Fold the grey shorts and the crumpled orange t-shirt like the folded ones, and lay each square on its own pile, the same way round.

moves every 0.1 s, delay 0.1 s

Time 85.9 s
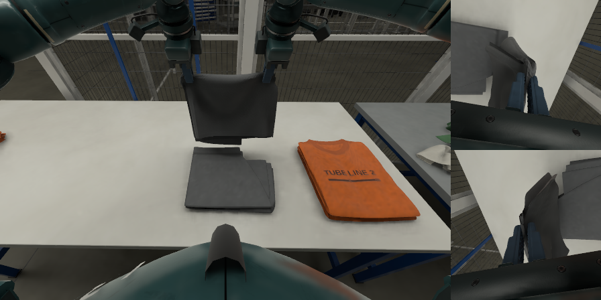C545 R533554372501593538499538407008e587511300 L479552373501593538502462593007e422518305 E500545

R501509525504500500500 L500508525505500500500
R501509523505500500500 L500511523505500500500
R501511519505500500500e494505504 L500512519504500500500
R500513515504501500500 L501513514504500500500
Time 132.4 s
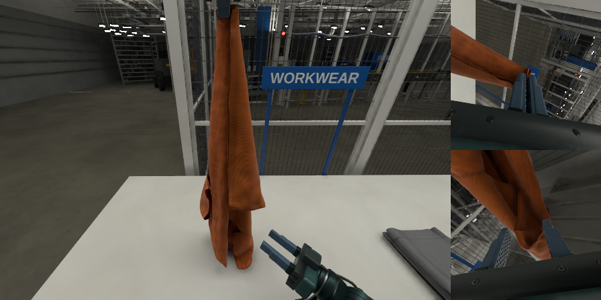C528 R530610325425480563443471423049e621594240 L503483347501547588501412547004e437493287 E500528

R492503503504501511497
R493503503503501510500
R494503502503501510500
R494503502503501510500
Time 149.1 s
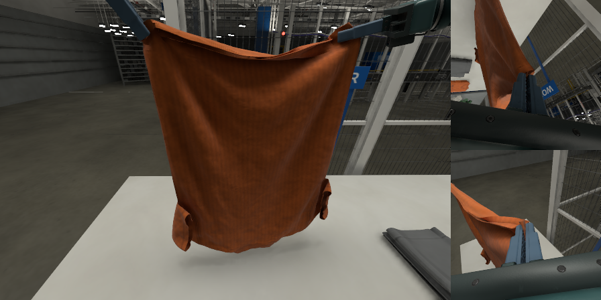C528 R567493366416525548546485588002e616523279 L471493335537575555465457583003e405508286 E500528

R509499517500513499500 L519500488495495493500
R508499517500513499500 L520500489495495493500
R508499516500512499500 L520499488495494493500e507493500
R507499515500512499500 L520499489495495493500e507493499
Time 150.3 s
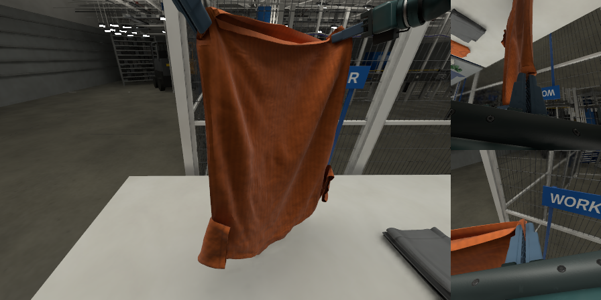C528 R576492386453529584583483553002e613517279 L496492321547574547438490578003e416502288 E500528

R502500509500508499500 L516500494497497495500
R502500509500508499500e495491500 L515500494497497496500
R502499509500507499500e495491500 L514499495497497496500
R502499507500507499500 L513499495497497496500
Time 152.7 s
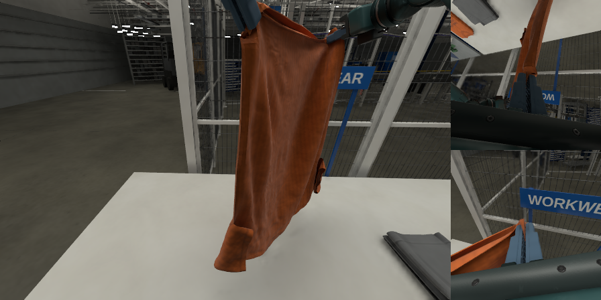C528 R579492395477530592593480530003e607506277 L511492316552572545429508570003e424499290 E500528

B489472521
L500499500 B488469522
B488467523
B487466524
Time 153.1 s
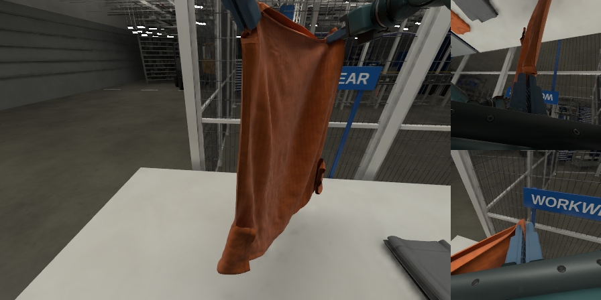C528 R579492395477530593593480530003e607506277 L511492316552572545429508570003e424499290 E500528

B487465525
B486464526
B486462527
B486461528
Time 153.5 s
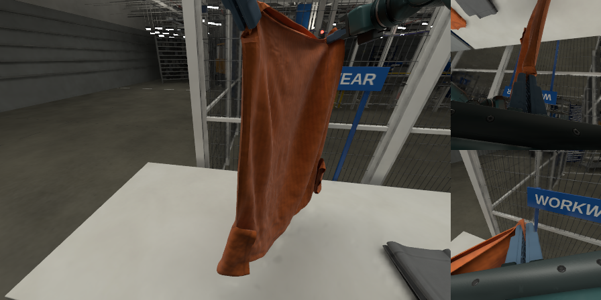C528 R579492395477530593593480530003e607506277 L511492316552572545429508570003e424499290 E500528

B486460528
B485461528
B486462527
B486461528
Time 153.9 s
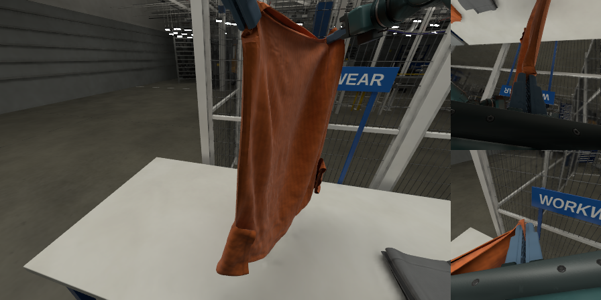C528 R579492395477530593593480530003e607506277 L511492316552572545429508570003e423499290 E500528

B486462527
B486463526
B486464526
L499500500 B487465525
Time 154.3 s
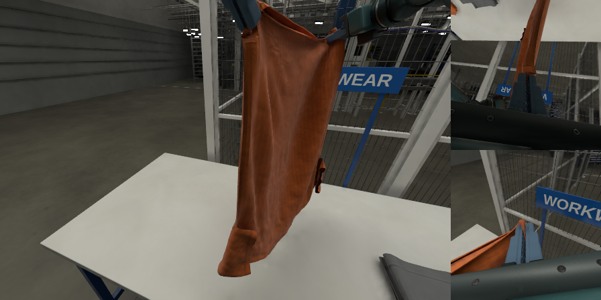C528 R579492395477530593593480530002e607506277 L511492316552572545429508570003e424499290 E500528

B488467524
B488469522
B489470521
B490472520
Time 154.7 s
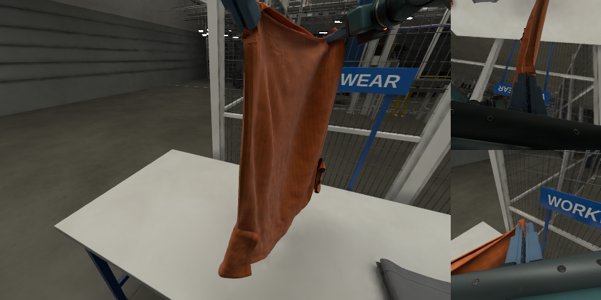C528 R579492395477530593593480530002e607506277 L511492316552572545429508570003e424499290 E500528

B491475518
B491478515
B492481514
B494484512
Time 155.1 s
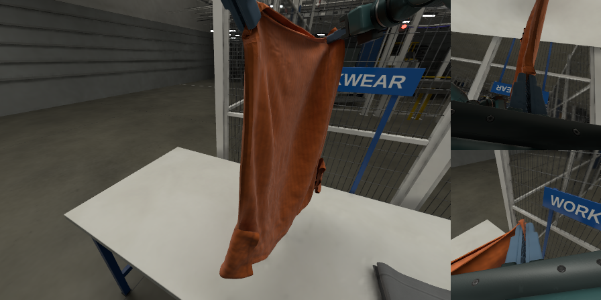C528 R579492395477530593593480530002e607506277 L511492316552572545429508570003e424499290 E500528

B495486510
B496489508
B497492506
B498495503
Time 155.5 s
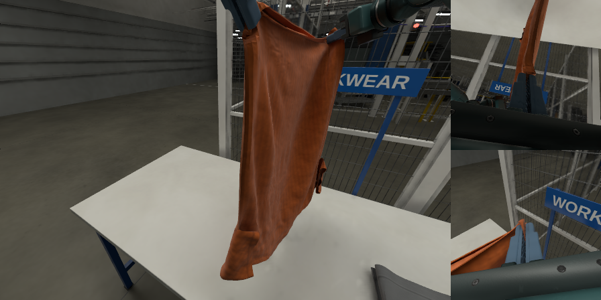C528 R579492395477530593593480530002e607506277 L511492316552572545429508570003e423499290 E500528

hold
hold
B499499501
B499498502
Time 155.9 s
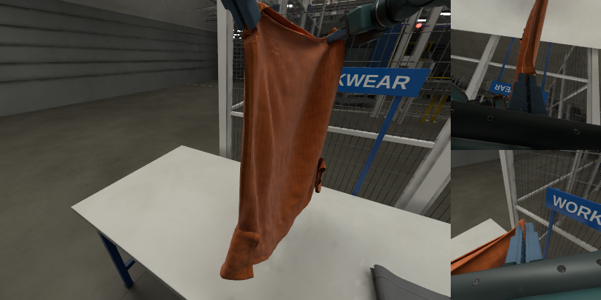C528 R579492395477530593593480530002e607506277 L511492316552572545429508570003e424499290 E500528

B499497503
B498496503
B498495503
B498494504
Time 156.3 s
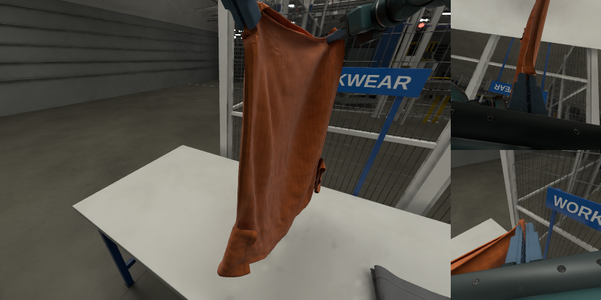C528 R579492395477530593593480530002e607506277 L511492316552572545429508570003e424499289 E500528

B498494504
B497493505
B497493505
B497492506
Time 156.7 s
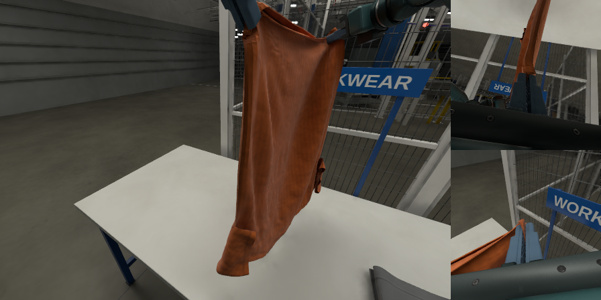C528 R579492395477530593593480530002e607506277 L511492316552572545429508570003e424499290 E500528

B497492506
B496491506
B496491506
B496490507
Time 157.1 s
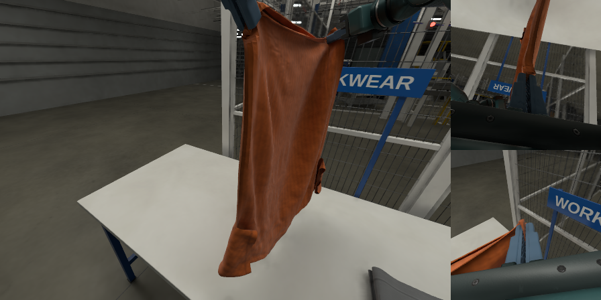C528 R579492395477530593593480530002e607506277 L511492316552572545429508570003e424499289 E500528

B497490507
B497490507
B496491507
B496491507
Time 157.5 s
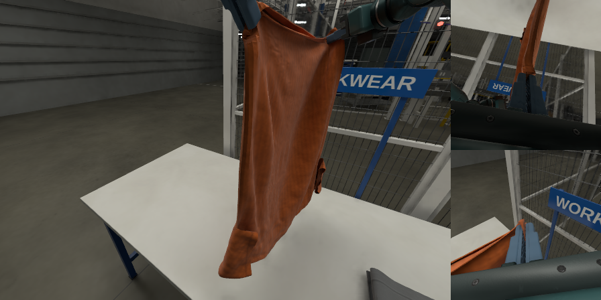C528 R579492395477530593593480530002e607506277 L511492316552572545429508570003e424499290 E500528

B496490507
B496490507
B496491507
B497491506
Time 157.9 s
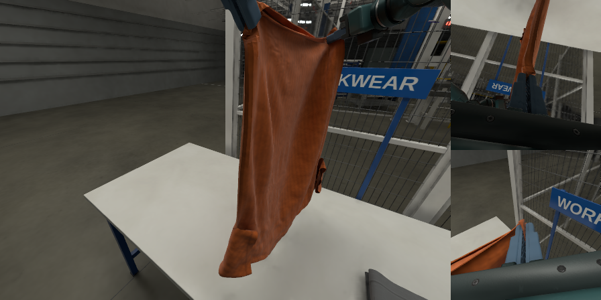C528 R579492395477530593593480530002e608506277 L511492316552572545429508570003e424499289 E500528

B497491506
B497492506
B497492506
B497493505
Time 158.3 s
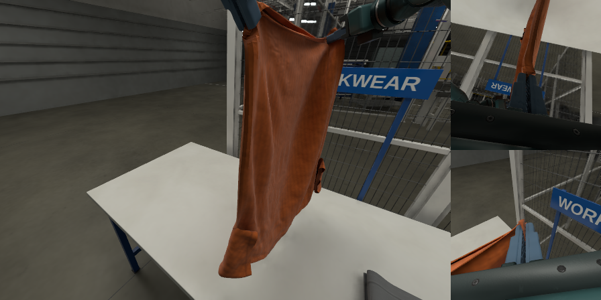C528 R579492395477530593593480530002e607506277 L511492316552572545429508570003e424499290 E500528

B497494505
B498494504
B498495503
B498496503
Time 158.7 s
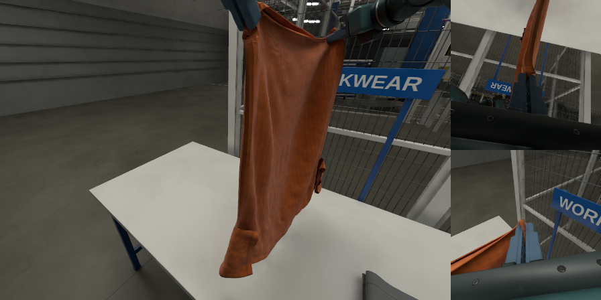C528 R579492395477530593593480530002e607506277 L511492316552572545429508570003e424499290 E500528

B498497503
B499497502
hold
hold
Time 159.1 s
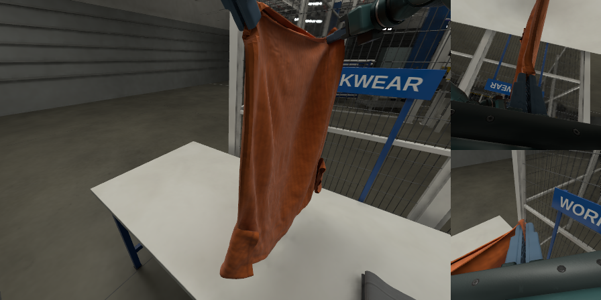C528 R579492395477530593593480530002e607506277 L511492316552572545429508570003e424499290 E500528

hold
hold
hold
hold
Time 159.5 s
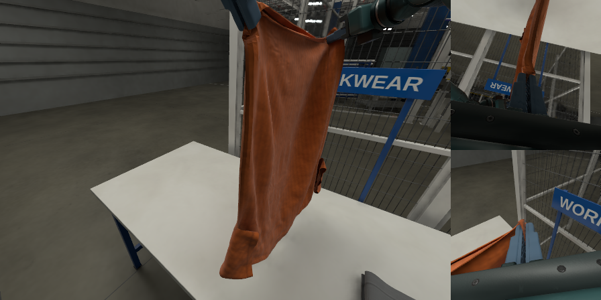C528 R579492395477530593593480530002e607506277 L511492316552572545429508570003e424499290 E500528

hold
hold
hold
hold
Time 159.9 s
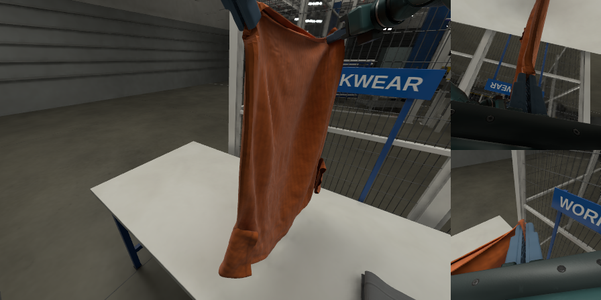C528 R579492395477530593593480530002e607506277 L511492316552572545429508570003e424499290 E500528

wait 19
R500501500
R497505501500499500500 L500505499500499500500
R495510502500498499500 L499510497
R493511503499498499500 L499512497500498500500
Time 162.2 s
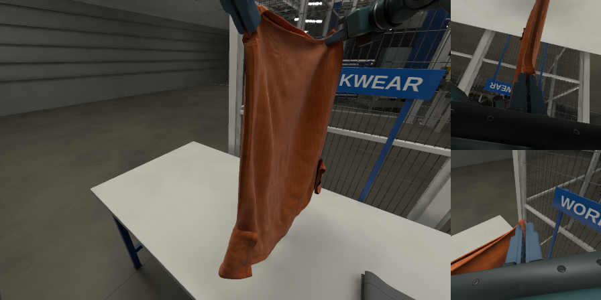C528 R578493395476530592593480531002e607507277 L511493316552572545428508569003e423499290 E500528

R492512503499498500500 L499511498499498500500
R492513503499498500500 L499512499499498500500
R493513504499498499500 L498512499500498500500
R492512505 L498513500
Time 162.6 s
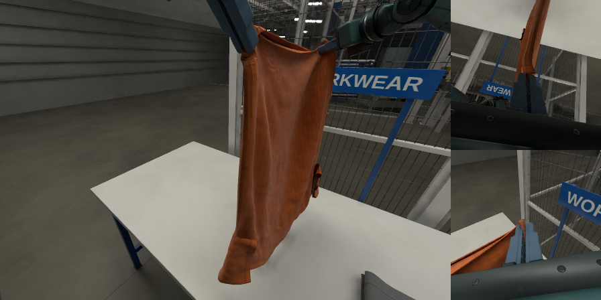C528 R575498396474531591592480533002e608508278 L511498315551573546427508568003e421501291 E500528

R491513506499499499500 L497513501499500501500
R490514507499499498500 L495513503498500501500
R490513508e492496504 L493514505
R489514508499500498500e490492503 L491514507499500500500
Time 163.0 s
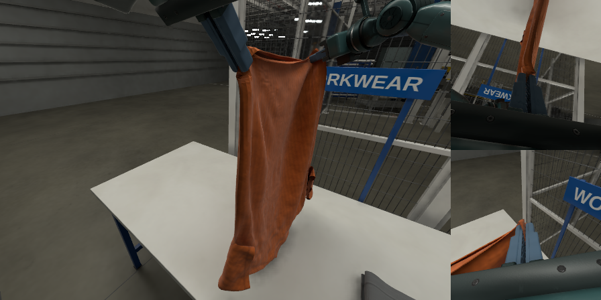C528 R571505399473533590591478535002e606510281 L509505316550574546426508567003e419504292 E500528

R488513508e489492504 L488514508499501500500
R488515509498500498500e487494506 L486515510498501500500
R487516510498500498500e486496508 L484515512
R486516511499500498500e485497509 L483515512499500501500
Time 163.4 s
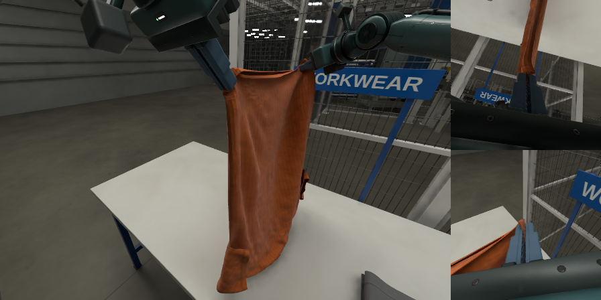C528 R566511403474536590590476536002e601507283 L504511320550575543427510567003e414510293 E500528

R486516511499500498500e485498509 L482516512499500501500
R486516510499500498500e485500510 L483516513498500500500
R485517510498500498500e485501510 L484516513
R486517511e485502511 L485516511499501501500
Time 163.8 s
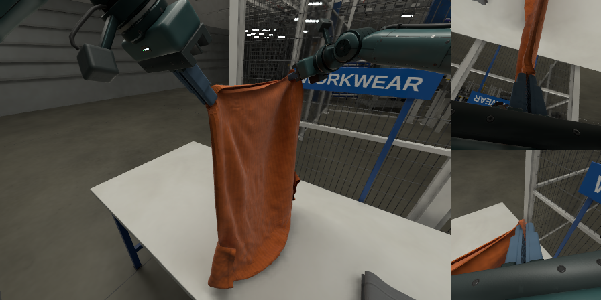C528 R559519408475538589590474536002e595506287 L496518326550576542427511567003e407516293 E500528

R486516510499500498500 L486516510499501501500
R487516510499500498500 L486516510498500500500
R487516510498500498500 L487516509498500500500
R488515509 L488515509
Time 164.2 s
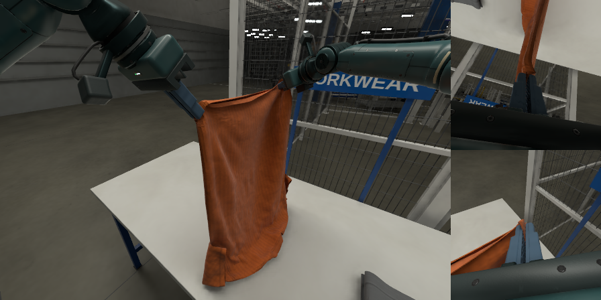C528 R554525412476540588589473537002e588508292 L490525330550577540427512568003e402523292 E500528

R488515509499500498500 L488515509499500501500
R489514508499500498500 L488514508
R489514508499500498500 L489513508499500500500
R490513508499500499500 L489512508498501500500
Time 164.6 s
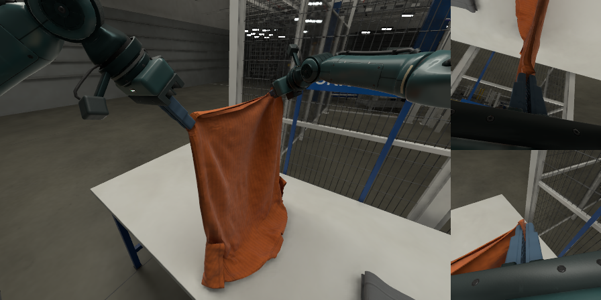C528 R548533417477543587588471537002e583511296 L485532335549578539427512568003e398528291 E500528

R490512507499500499500 L490511508
R491511507499500499500 L491511507499500500500
R492510507499500498500 L491511506
R491510506 L491510506499500500500e493505495
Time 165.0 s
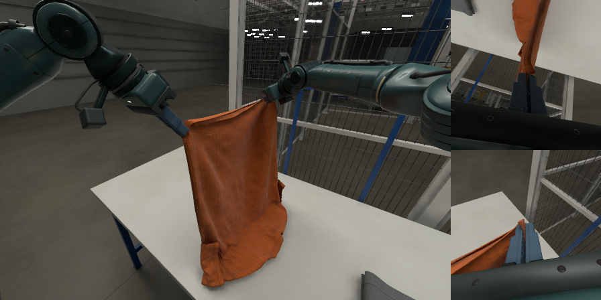C528 R544538420478545586588470538002e577515300 L480537338549579536428514568003e395532290 E500528

R492509506499500499500 L492509505e495503496
R492510506499500499500 L493509505e496504497
R493509505 L493509505499500501500
R496505503500500499500 L495505503
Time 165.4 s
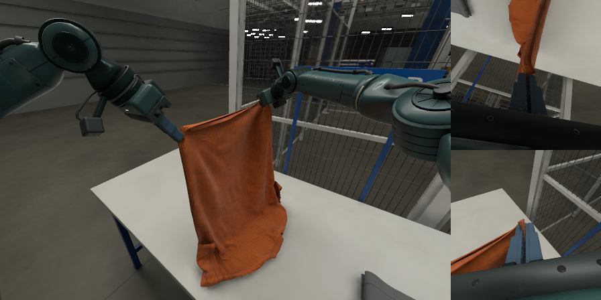C528 R540542423479547586587469538002e572520303 L477542341549579536428514568003e393534288 E500528

hold
hold
hold
hold
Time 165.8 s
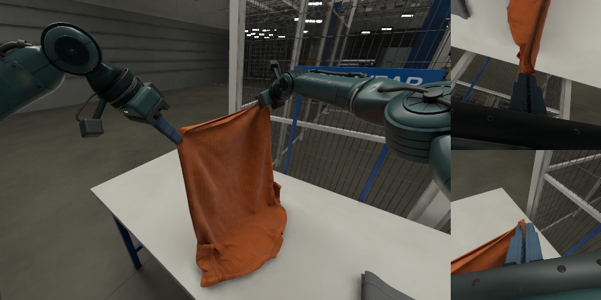C528 R540543423479547586587469538002e570521304 L476543341549580535428514568003e392534288 E500528

hold
hold
hold
hold
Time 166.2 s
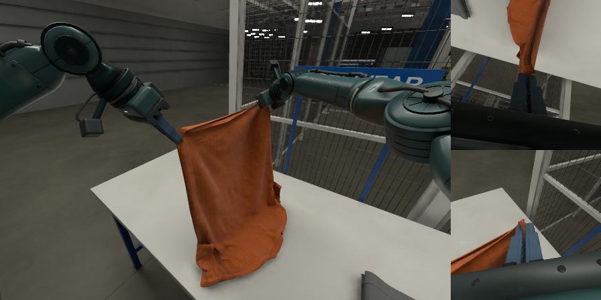C528 R540543423479547586587469538002e570521303 L476542341549580535428514568003e393534288 E500528

hold
hold
hold
hold
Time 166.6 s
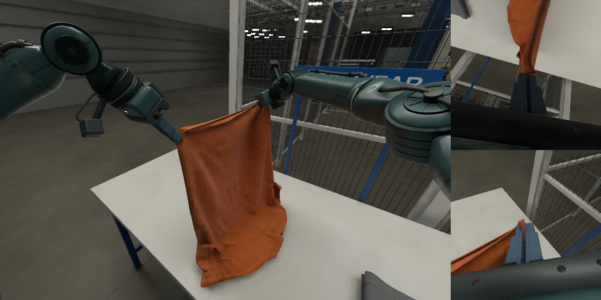C528 R540543423479547586587469538002e570521303 L476542341549580535428514568003e393534288 E500528

hold
hold
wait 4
R501500499 L501500500 B501501500
R502500498 L502500499 B501502500
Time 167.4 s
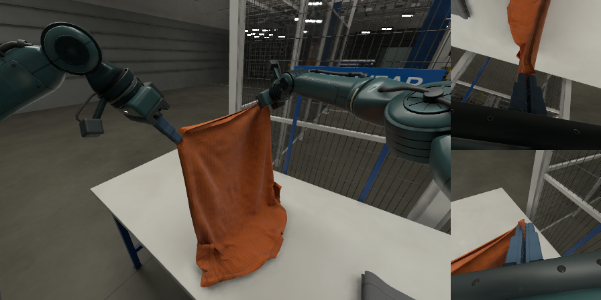C528 R540543423479547586587469538002e570521303 L476542341549580535428514568003e393534288 E500528

R503500498 L503500498 B502503500
R504500497 L504499496 B503504500
R506499496 L505499496 B504505500
R506500496 L506500496 B505506500
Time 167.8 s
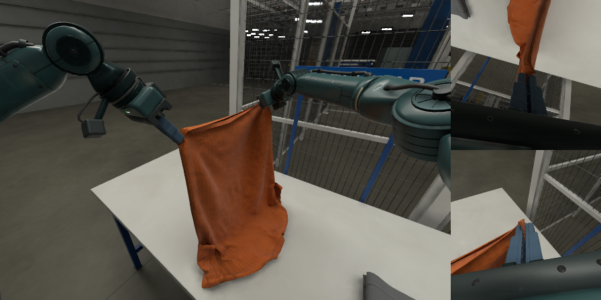C528 R541543422479547586587469538002e572520303 L477542340549580535428514568003e393534289 E500528

R507500495 L507500495 B505508500
R508500494 L508500494 B506509500
R508499493e509491494 L509500493500500499500 B506509500
R509500493e508490493 L510500492 B507509500
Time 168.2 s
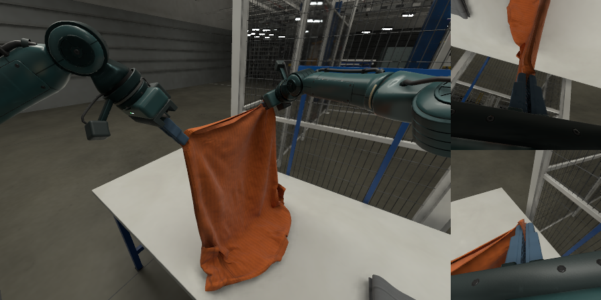C528 R544543420479547586587469538002e577517301 L481542338549580535428514568003e394534289 E500528

R511500493e509490493 L510500492 B507510500
R511500492e510489492 L510500492 B508511500
R511500491e510490492 L511500492 B508512500
R511500491e510491492 L512499491 B509512500
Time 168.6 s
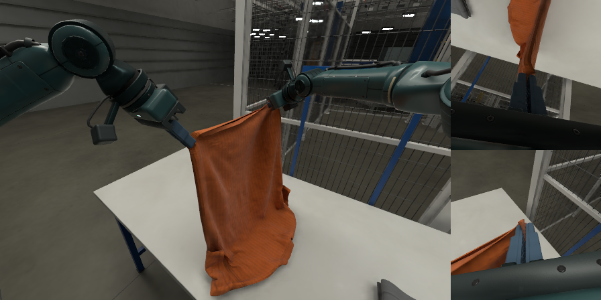C528 R548543417479547586587469538002e580512298 L484542335549580535428514568003e395533291 E500528

R512500491e511492492 L513499491 B509512500
R514499491e511492491 L513500491 B510513499
R513500491e511493491 L513501491 B509513499
R512500491e512494491 L512500490 B509513500
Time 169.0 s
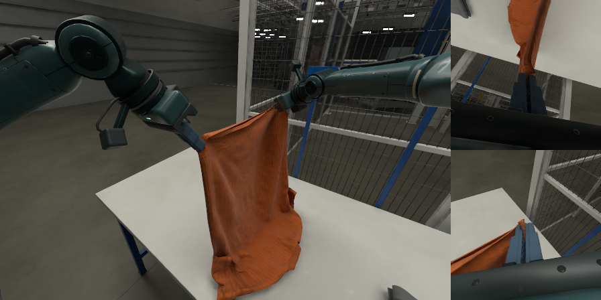C528 R553543413479547586587469538002e585508294 L490542331549580535428514568003e398531293 E500528

R514500490e512495491 L513499489 B510514500
R514500490e512496491 L514500490 B510514500
R513500491e512496491 L513500491 B510513500
R512500491e512496491 L513500491 B509513500
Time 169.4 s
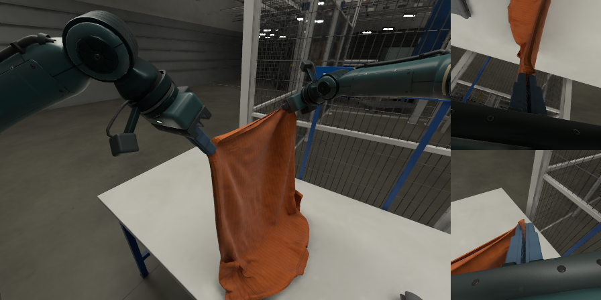C528 R560543408479547586587469538002e591506289 L497542326549580535428514568003e402529294 E500528

R513499491e512497491 L513500491 B509513500
R512500491e511498491 L512499490 B509512500
R511500491e511499492 L511499491 B509512500
R512500492e510499492 L511500492 B508512500
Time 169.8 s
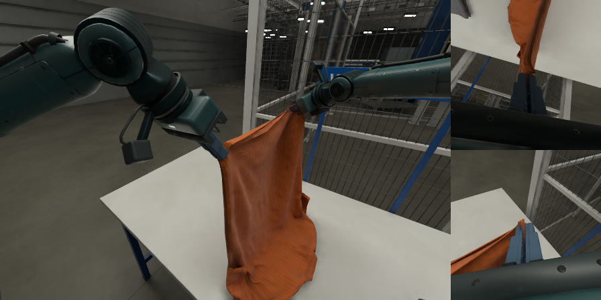C528 R566543404479547586587469538002e596505285 L502543322549580535428514568003e406527296 E500528

R511500492e509499493 L511500492 B507511500
R510499492e509499493 L510500492 B507510500
R510499493e508500494 L509500493 B507509500
R509501495e507500494 L508500494 B506508500
